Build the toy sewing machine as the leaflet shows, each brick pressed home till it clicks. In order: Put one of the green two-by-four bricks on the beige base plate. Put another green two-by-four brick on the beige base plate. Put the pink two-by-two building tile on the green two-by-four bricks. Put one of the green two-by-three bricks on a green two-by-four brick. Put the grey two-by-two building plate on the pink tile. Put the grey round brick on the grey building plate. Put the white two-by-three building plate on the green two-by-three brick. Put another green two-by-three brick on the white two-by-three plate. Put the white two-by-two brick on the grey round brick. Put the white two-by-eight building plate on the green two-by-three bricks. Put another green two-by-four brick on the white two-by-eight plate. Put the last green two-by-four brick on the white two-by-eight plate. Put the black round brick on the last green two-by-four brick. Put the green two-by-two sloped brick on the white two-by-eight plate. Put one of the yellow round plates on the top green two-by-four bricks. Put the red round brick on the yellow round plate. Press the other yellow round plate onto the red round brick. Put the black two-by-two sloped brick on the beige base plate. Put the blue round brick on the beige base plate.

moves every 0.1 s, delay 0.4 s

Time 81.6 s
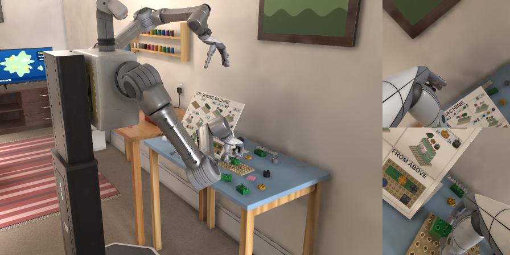C518 R553667630500600500579500561014t516530622i518571623m507548568r489547560e514635530 L535558672500600500417500444104t509510633i525388635m506387635r489387631e444506710

Rt502523493
Rt502523493
Rt502524493
Rt502524493
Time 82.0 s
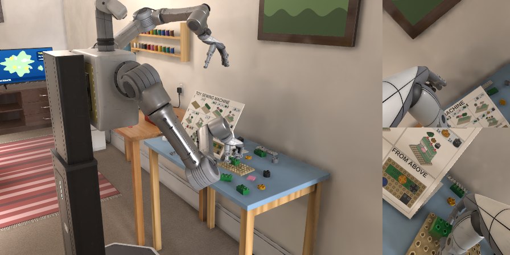C518 R553667630500600500579499561014t516529621i518571622m507548568r489547560e514636530 L535558672500600500417500444104t509510633i525388635m506387635r489387631e444507710

R499509499t502518496i503483494
R499507499t500506499i501494498
R499504499500500500500t500499500i500500501
R500502500i500501500
R500498500t500499500
R499490499i500501500
R499482499t500498500i500503500
R499477499t499496500i499504500
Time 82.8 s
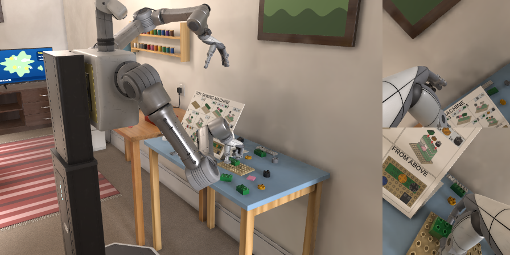C518 R553668630500600500579500561016t516528621i518571622m507548568r489547560e513636530 L535558672500600500417500444104t509510633i525388635m506387635r489387631e444507710

R499475500e513492504
R499479500t499498500i499503500m500499505r500498504
R499485500t500500501m500499506r500499505
R499493500t500500501i500502501m500501508r500499506
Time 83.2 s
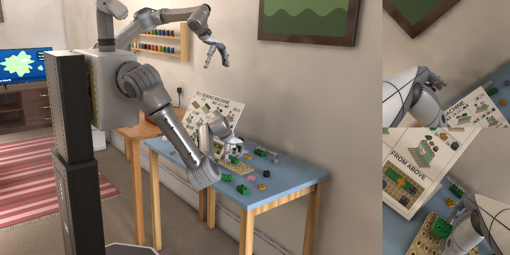C518 R553665630500600500579500561018t516526621i518573623m507548568r489547560e514635530 L535558672500600500417500444104t509510633i525388635m506387635r489387631e444507710

Rm500500507r500499506
Rm500500506r500499505
Rm500499504r500498504
Rr500499503
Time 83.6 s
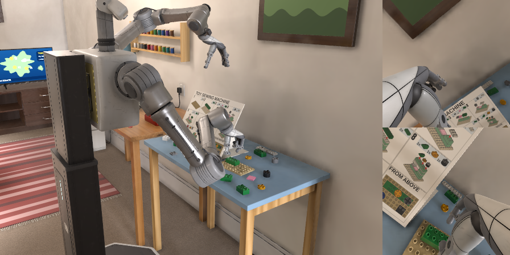C518 R553656630500600500579499561023t515523621i517577623m507547572r489546563e518633531 L535558672500600500417500444104t509510633i525388635m506387635r489387631e444507710

hold
hold
R500501499
hold
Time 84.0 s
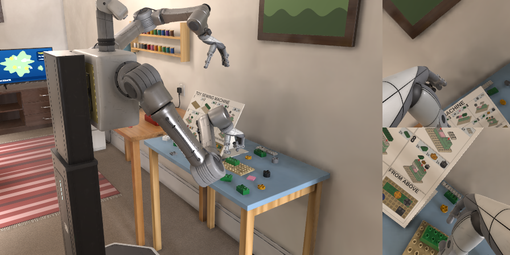C518 R553655630500600500579500561024t515523622i517579624m507547579r489544570e518633531 L535558672500600500417500444104t509510633i525388635m506387635r489387631e444507710

hold
hold
R499499500 L499499499
R499493500e502491501 L499493499e501493499
R499485500e502482501 L499485499e501484500
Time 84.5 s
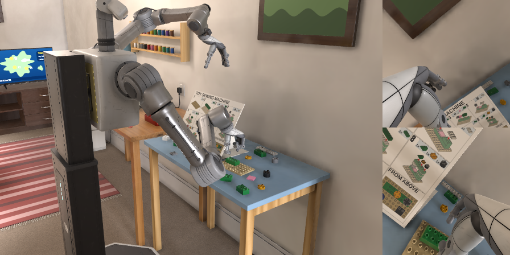C518 R554655630500600500579500561024t515523622i517579624m507547580r489544571e518633531 L535558672500600500417500444104t509510633i525388635m506387635r489387631e444507710

R499477500e502476501 L498477500e501477500
R499473499e503475503 L498473500e501476499
R499473500e503476503 L499473500e501476499
R500476500e503476502 L499476499e501477499
R500478500e502476502 L499479499e501478499
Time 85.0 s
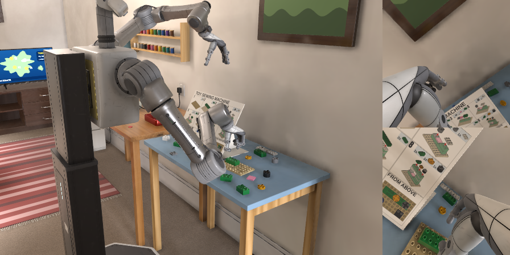C518 R554651630500600500579500561024t515523622i517579624m507547580r489544571e518630531 L535553672500600500417500444104t509510633i525388635m506387635r489387631e444503710

R499479499e502477501 L499480499e501478499
R499480499e501478501 L499480500e501479499
R499481500e501478501 L498480499e501480500
R499484500e500478501 L498484499e502481501
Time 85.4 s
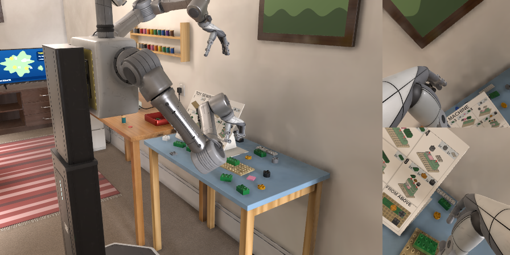C518 R554640630500600500579499561024t515523622i517579624m507547580r489544571e518620532 L535543672500600500417500444104t509510633i525388635m506387635r489387631e444494710

R499491500e500484500 L499491500e502487500
L499498500
hold
hold
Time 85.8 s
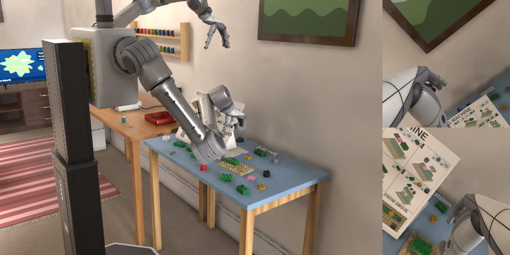C518 R554632630500600500579500561024t515523622i517579624m507547580r489544571e518611532 L535534672500600500417500444104t509510633i525388635m506387635r489387631e444485710

hold
hold
B505500500
B515499500
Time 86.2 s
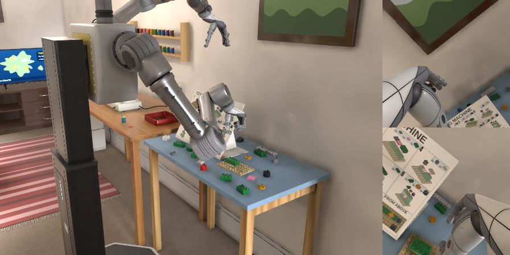C518 R554631630500600500579500561024t515523622i517579624m507547580r489544571e518608531 L535533672500600500417500444104t509510633i525388635m506387635r489387631e444481710

B528499500
B537499501
B539499501
B535499501
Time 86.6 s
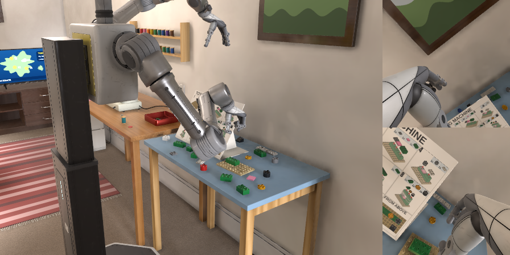C518 R554630631501600501579499561024t515523622i517579624m507547580r489544571e518608532 L535532672500600500417500444104t509510633i525388635m506387635r489387631e444481711

B524499500
B511500500
hold
hold
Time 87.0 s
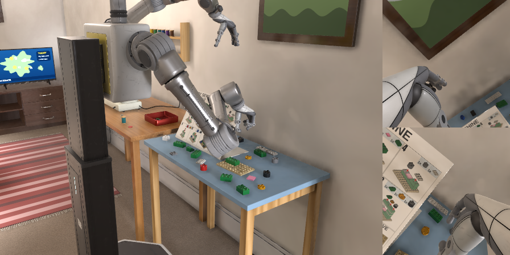C518 R566631638500600500579500561024t515523622i517579624m507547580r489544571e530608539 L547533680499600500417499444104t509510633i525388635m506387635r489387631e456482718

hold
hold
hold
hold
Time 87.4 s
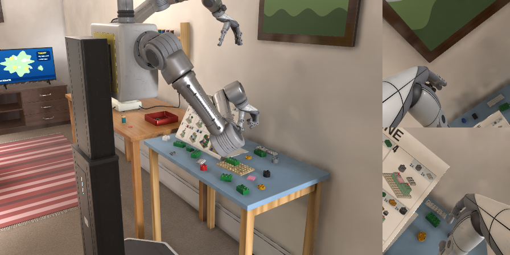C518 R570630641500600501579499561024t515523622i517579624m507547580r489544571e535608542 L551532682500600500417500444104t509510633i525388635m506387635r489387631e460481721

hold
hold
R498500499
hold
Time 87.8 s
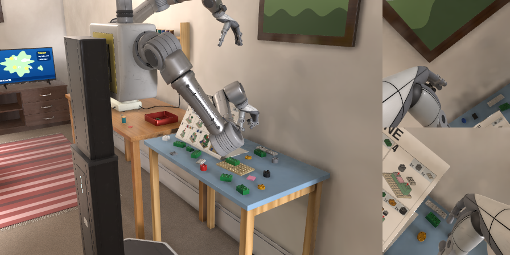C518 R571631642500600500579500561024t515523622i517579624m507547580r489544571e535608542 L552533683499600500417499444104t509510633i525388635m506387635r489387631e460482721

Re493505507
Re480514514
Re469520521
R498500500e465521525
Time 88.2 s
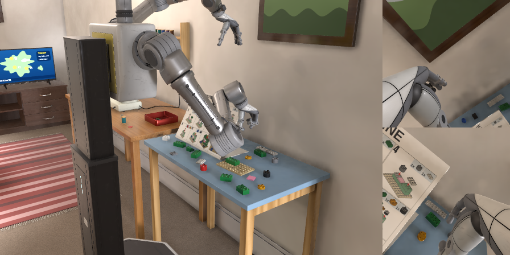C518 R570630641500600500579500561024t515523622i517579624m507547580r489544571e535608542 L552533683500600500417500444104t509510633i525388635m506387635r489387631e460481721

Re465518528
Re468514527
hold
hold
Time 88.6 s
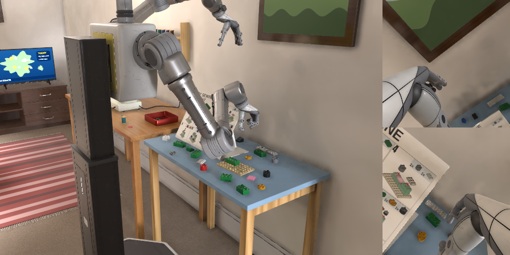C518 R570630641500600501579500561024t515523622i517579624m507547580r489544571e527613546 L552533683500600500417500444104t509510633i525388635m506387635r489387631e460481721

hold
R504506502502501501500e506497500
R510513506504503503500e509496500
R518522513507505505500e511495501
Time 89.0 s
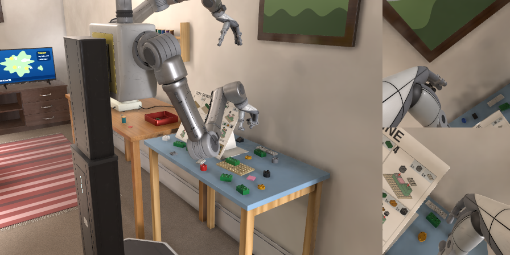C518 R570630642500600500579500561024t515523622i517579624m507547580r489544571e515619555 L552533683500600500417500444104t509510633i525388635m506387635r489387631e460481721

R524530518509506506500e508496507
R529535521511508507500e506496511
R531538522513509507500e512494509
R529536521513508506500e513493509
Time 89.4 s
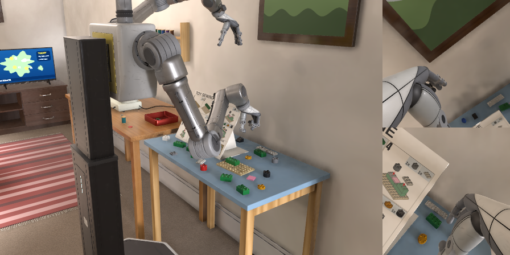C518 R573634643497600504581500559024t515523622i517579624m507547580r489544571e516618554 L552533683500600500417500444104t509510633i525388635m506387635r489387631e460481721

R526533517512507505500e510494512
R521527515510506504500e509494511
R515522511508505503500e512493507
R509517507505504502500e509495504
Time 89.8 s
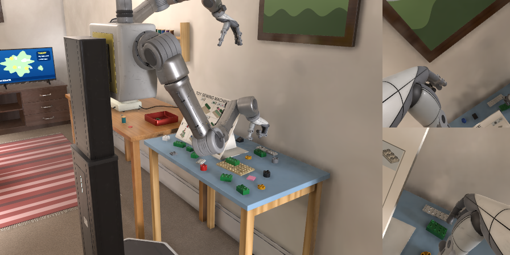C518 R585648653488597519586501550024t515523622i517579624m507547580r489544571e519616557 L552533683500600500417500444104t509510633i525388635m506387635r489387631e460481721

R504512502503502501500
R500507500
hold
hold
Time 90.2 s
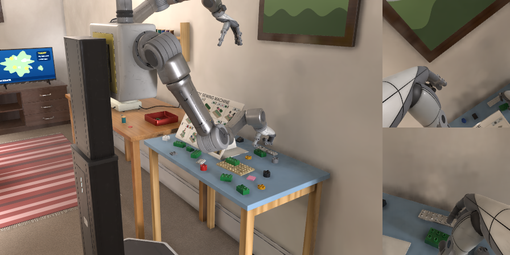C518 R592658659484593532590501544024t515523622i517579624m507547580r489544571e524614561 L552533683500600500417500444104t509510633i525388635m506387635r489387631e460481721

hold
R499507500
R499514500501501499500
R499518500
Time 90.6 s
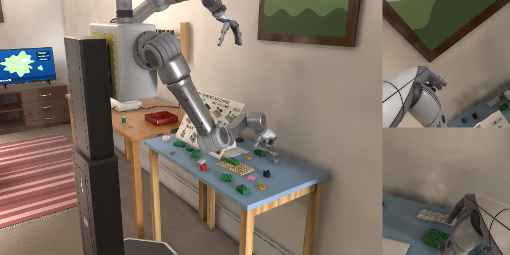C518 R593661660484593533590501543024t515523622i517579624m507547580r489544571e524614561 L552533683500600500417500444104t509510633i525388635m506387635r489387631e460481721

R499517500
R499513500
R500509500e506496500
R500505499
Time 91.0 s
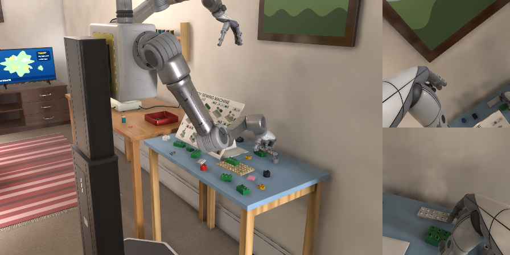C518 R593664660484593534591500542024t515523622i517579624m507547580r489544571e523614562 L552533683500600500417500444104t509510633i525388635m506387635r489387631e460481721

hold
hold
R499500500
Rt500502500i500498500
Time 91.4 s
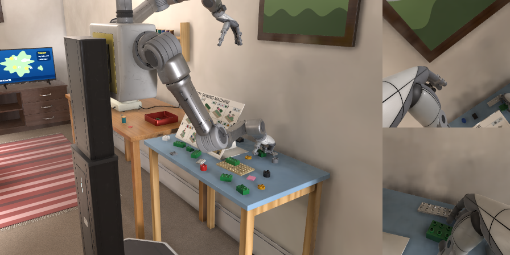C518 R593669660485593534591499542024t515523622i517579624m507547580r489544571e523614563 L552533683500600500417500444104t509510633i525388635m506387635r489387631e460481721

Rt501505500i500495500
hold
Rt501505500i501495500
Rt501504500i501495500
Rt500501500i500498500
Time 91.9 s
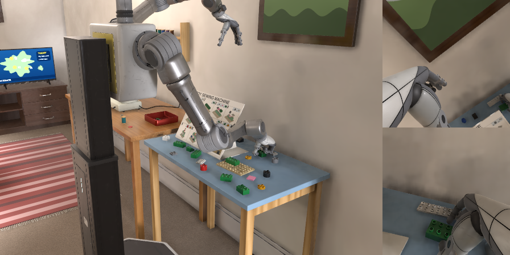C518 R593669660485593534591499542023t515524622i517578624m507547580r489544571e523614562 L552533683500600500417500444104t509510633i525388635m506387635r489387631e460481721

Rt500507498i501492497m500500499r500500499
Rt501516495i502484493m500500496r500500497
Rt502523492i504478489
Rt502522493m500500497r500500497
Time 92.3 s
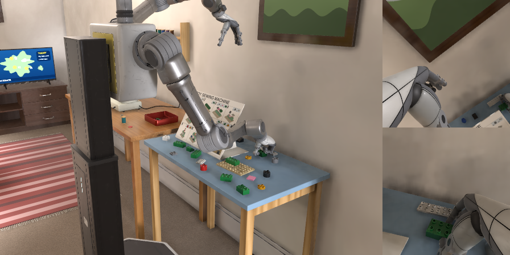C518 R593669660485593534591499542016t516528622i518573624m507547580r489544571e523614562 L552533683500600500417500444104t509510633i525388635m506387635r489387631e460481721

Rt502523493i504478490m500500497r500500497
Rt502523492m500500497r500500497
Rt502523492m500500497r500500497
R499499500t502523492m500500497r500501497
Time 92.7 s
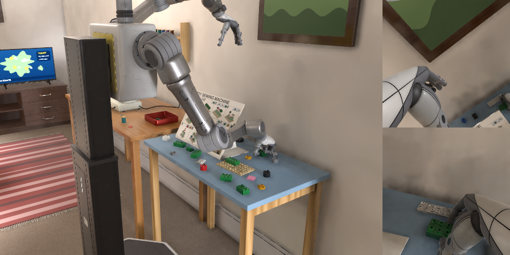C518 R593669660485593534591499542013t516530622i518571623m507547576r489544569e523614562 L552533683500600500417500444104t509510633i525388635m506387635r489387631e460481721

R499492500t502523492m500500497r500501497
R499485498t502523492m500500497r500501497
R495482493500499500500t502523492m500500497r500501497
R490484486500498500500t502523492m500501498
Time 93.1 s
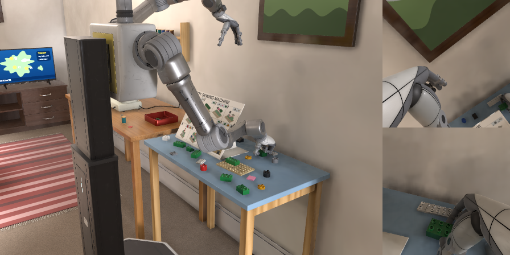C518 R593669660485593534591499542013t516530622i518571623m507547573r489544565e523614562 L552533683500600500417500444104t509510633i525388635m506387635r489387631e460481721

R483487474500496500500t502523492m500501498r500501498
R476490463500495500500t502523492m500501499
R471493455500494500500t502523492
R468495452500494501500t502523492
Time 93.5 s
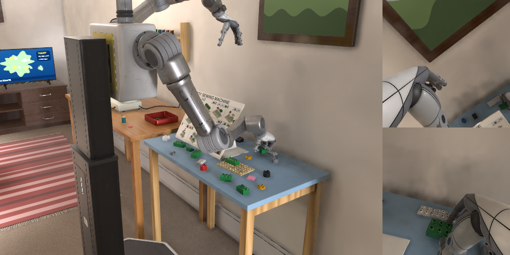C518 R592663658485593534590499543013t516530622i518571623m507547569r489545561e524614560 L552533683500600500417500444104t509510633i525388635m506387635r489387631e460481721

R467496451500494501500t502523492e486499445
R468497452500494501500t502523492e486496446
R471498457500495500500t502523492e487493452
R475500463500495501500t502523492e489492459
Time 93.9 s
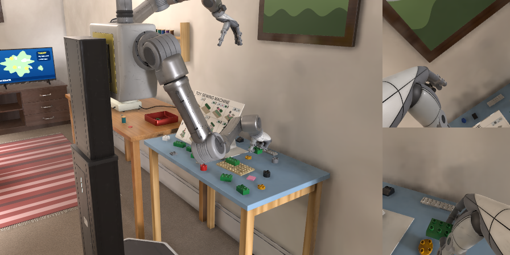C518 R582659643483593533587499549014t516530622i518571623m507548568r489546560e519617544 L552533683500600500417500444104t509510633i525388635m506387635r489387631e460481721

R479501470500496501500t502523492e492492467
R485503477500497501500t502523492
R491507487t502523492
R496510494500499500500t502523492
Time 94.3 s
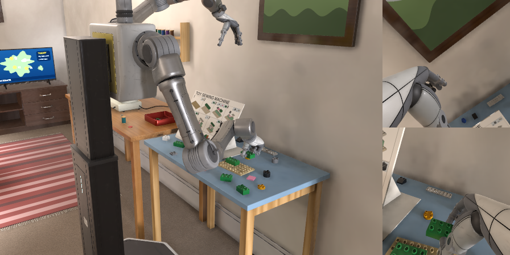C518 R571657627481593532584499554014t516530622i518571623m507548568r489546560e511617522 L552533683500600500417500444104t509510633i525388635m506387635r489387631e460481721

R498507499t502523492
R499503500t502523492
Rt502523492
Rt502523492
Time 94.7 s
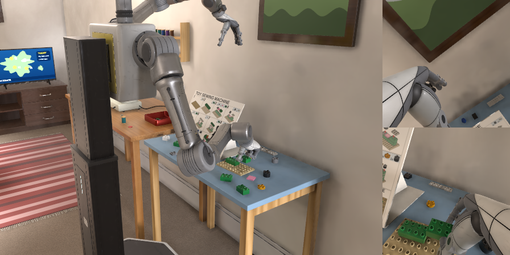C518 R565659617479593531582499557014t516530622i518571623m507548568r489546560e507614512 L552533683500600500417500444104t509510633i525388635m506387635r489387631e460482721

R499502500t502523492
R499507500t502523492
R499513500500499500500t502523492
R499514500t502523492
R499512500t502523492
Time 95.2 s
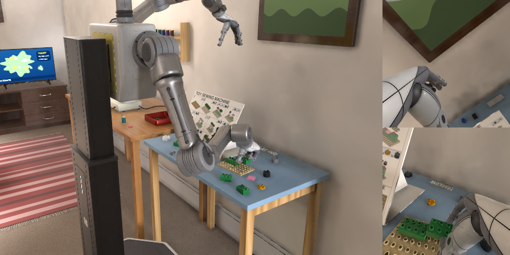C518 R564660617479593531582499558014t516530622i518571623m507548568r489546560e507615511 L552533683500600500417500444104t509510633i525388635m506387635r489387631e460481721

R499507500t502523492
Rt502523492
Rt502523492
Rt502523492
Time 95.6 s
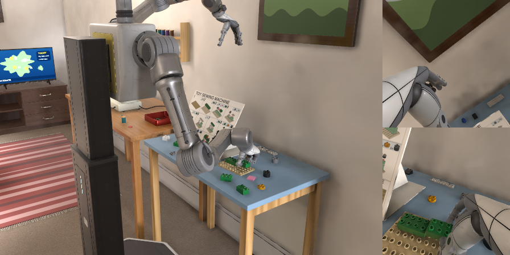C518 R564665617478593531581499559014t516530622i518571623m507548568r489546560e506615512 L552533683500600500417500444104t509510633i525388635m506387635r489387631e460481721

Rt502523492
R499501501t502523492
R498502502t502523492
Rt502523492
R499501501t502523492
R499502500t502523492
R499503500t502523492
